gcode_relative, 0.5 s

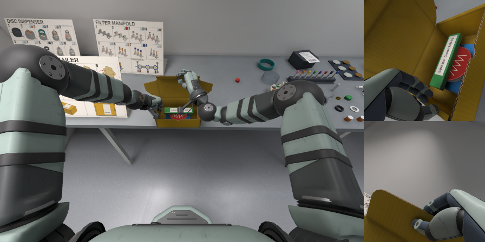R 640 11 1042, 73 54 -42, 51 -1 86, 0, tips 15 36 103, 18 48 106, 4 45 106, -11 42 104. L 582 115 888, 2 0 -100, -90 44 -2, 12, tips 12 -28 105, 18 -52 105, 4 -53 105, -11 -52 102. Base. Head 0 55. Camera 122 0 1466, 57 0 -82, 0 -100 0

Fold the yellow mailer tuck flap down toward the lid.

T1 G91 G1 X12.2 Y0.4 Z-32.7 A-0.1 B-18.1 C0.0 S0.0
T1 M100 (thumb) 1.0 1.0 -0.6
T1 M100 (index) 0.1 1.4 1.4
T1 M100 (middle) -0.2 1.0 1.4
T2 G91 G1 X0.6 Y0.1 Z-0.4 A0.0 B0.0 C0.0 S20.1
T2 M100 (thumb) 1.2 0.7 0.2
